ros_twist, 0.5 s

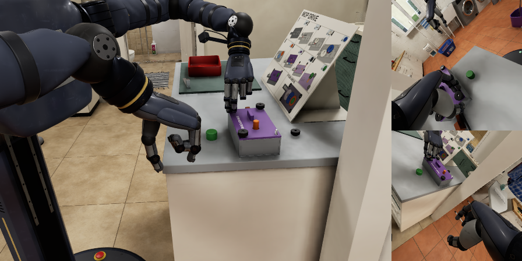R 452 -106 1007, 0 0 -100, 69 72 0, 27, tips 15 17 124, 15 75 125, 6 43 74, -10 41 66, -21 39 59. L 446 285 951, 0 1 -100, -21 98 1, 32, tips 15 -23 124, 24 -70 125, 7 -71 126, -10 -40 66, -22 -39 59. Base. Camera 655 -511 1286, -33 83 -45, 93 35 -4

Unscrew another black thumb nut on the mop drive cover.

right_twist: {linear: {x: 0.000, y: 0.000, z: 0.000}, angular: {x: 0.00, y: 0.00, z: 0.00}}
right_gripper: {position: 0.027}
right_thumb: {thumb_x: 0.000, thumb_y: 0.000, thumb_z: 0.000}
right_index: {index_x: 0.000, index_y: 0.000, index_z: 0.000}
right_middle: {middle_x: 0.000, middle_y: 0.000, middle_z: 0.000}
right_ring: {ring_x: 0.000, ring_y: 0.000, ring_z: 0.000}
right_little: {little_x: 0.000, little_y: 0.000, little_z: 0.000}
left_twist: {linear: {x: 0.001, y: -0.001, z: 0.001}, angular: {x: -0.01, y: 0.00, z: -1.04}}
left_gripper: {position: 0.033}
left_thumb: {thumb_x: 0.000, thumb_y: 0.000, thumb_z: 0.000}
left_index: {index_x: 0.000, index_y: 0.000, index_z: 0.000}
left_middle: {middle_x: 0.000, middle_y: 0.000, middle_z: 0.000}
left_ring: {ring_x: 0.000, ring_y: 0.000, ring_z: 0.000}
left_little: {little_x: 0.000, little_y: 0.000, little_z: 0.000}
cmd_vel: {linear: {x: 0.000, y: 0.000}, angular: {z: 0.000}}
